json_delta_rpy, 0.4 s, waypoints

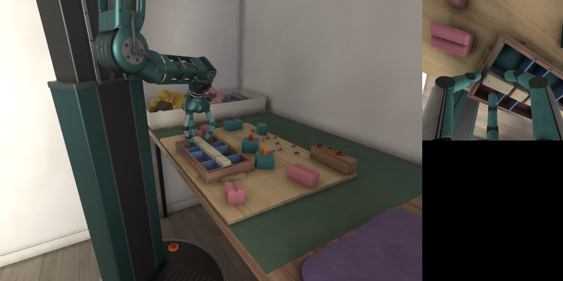R 62 218 70, 0 0 -100, 81 -59 0, 52, tips 0 -34 152, 30 17 152, -30 17 152. Base. Camera 488 -470 374, -44 82 -37, 89 46 -2

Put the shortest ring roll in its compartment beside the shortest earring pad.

{"arm": {"position": {"x": -18.9, "y": 65.0, "z": 23.0}, "rotation": {"roll": 0.1, "pitch": -0.1, "yaw": 22.6}, "thumb": {"thumb_x": 0.0, "thumb_y": 0.1, "thumb_z": 0.1}, "index": {"index_x": 0.4, "index_y": 0.3, "index_z": 0.5}, "middle": {"middle_x": -0.5, "middle_y": 0.0, "middle_z": 0.3}}, "base": {"forward": -0.1, "left": 0.0, "turn_left": 0.0}}
